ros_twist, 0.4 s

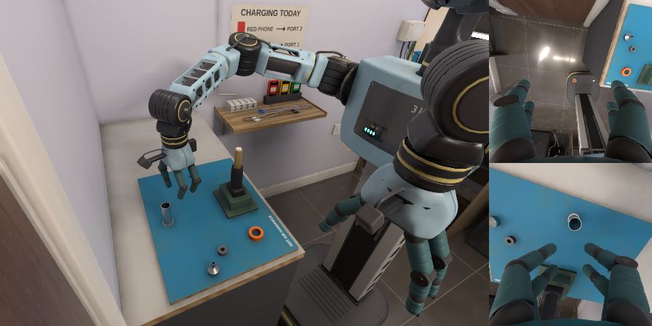R 559 -256 126, -2 0 -100, 17 -98 0, 38, tips 19 -27 131, 19 27 131, -19 27 131, -19 -27 131. L 458 176 303, 0 0 -100, 0 -100 0, 112, tips 19 66 131, 19 -66 131, -19 -66 131, -19 66 131. Base. Camera 729 237 586, -48 -64 -59, -83 55 7

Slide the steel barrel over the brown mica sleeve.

right_twist: {linear: {x: 0.041, y: -0.006, z: -0.038}, angular: {x: 0.01, y: 0.01, z: 0.24}}
right_gripper: {position: 0.038}
right_thumb: {thumb_x: 0.000, thumb_y: 0.000, thumb_z: 0.000}
right_index: {index_x: 0.000, index_y: 0.000, index_z: 0.000}
right_middle: {middle_x: 0.000, middle_y: 0.000, middle_z: 0.000}
right_ring: {ring_x: 0.000, ring_y: 0.000, ring_z: 0.000}
left_twist: {linear: {x: 0.000, y: 0.000, z: 0.000}, angular: {x: 0.00, y: 0.00, z: 0.00}}
left_gripper: {position: 0.112}
left_thumb: {thumb_x: 0.000, thumb_y: 0.000, thumb_z: 0.000}
left_index: {index_x: 0.000, index_y: 0.000, index_z: 0.000}
left_middle: {middle_x: 0.000, middle_y: 0.000, middle_z: 0.000}
left_ring: {ring_x: 0.000, ring_y: 0.000, ring_z: 0.000}
cmd_vel: {linear: {x: 0.000, y: 0.000}, angular: {z: 0.000}}
